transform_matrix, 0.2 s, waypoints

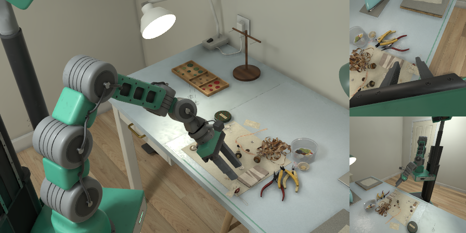R 438 315 94, 58 -8 -81, -14 -99 0, 45. Camera 548 -755 1135, -20 77 -60, 98 18 -10
matrix: 0.802 -0.141 0.580 0.438 -0.115 -0.990 -0.081 0.315 0.586 -0.002 -0.810 0.094; gripper: 0.045

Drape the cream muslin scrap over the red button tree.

matrix: 0.803 -0.143 0.579 0.416 -0.115 -0.990 -0.084 0.321 0.585 0.001 -0.811 0.134; gripper: 0.050
